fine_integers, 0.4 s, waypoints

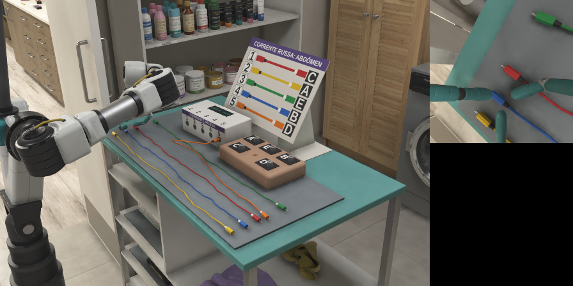R 514 323 23, 0 41 -91, 1 -91 -41, 29, tips 0 -21 167, 19 11 167, -18 10 167. Base. Camera -175 -1384 832, 49 75 -44, 83 -56 -4
51388,32285,2251,-27173,-149,-49,2925,0,-2070,16747,1854,1090,16730,-1825,1012,16718,0,0,0

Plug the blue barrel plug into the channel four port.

51121,32736,1995,-27047,-352,34,2945,0,-2146,16723,1856,1108,16730,-1823,1004,16727,6,-2,0
